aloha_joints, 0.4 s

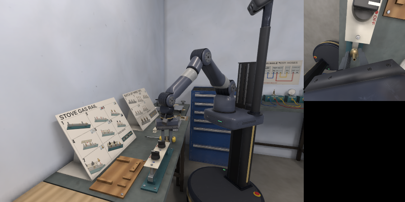R joints -16 62 61 0 57 121, 610 160 66, 0 0 -100, 97 -26 0, 26. Torso joints 546. Base. Camera 951 833 438, -35 -91 -20, -93 36 -2
[-0.282, 1.081, 1.069, 0.002, 0.990, 2.113, 0.23, 0.546, 0.000, 0.000, 0.000]

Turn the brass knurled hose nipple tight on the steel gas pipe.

[-0.284, 1.078, 1.074, 0.000, 0.981, 2.912, 0.00, 0.546, 0.000, 0.000, 0.000]
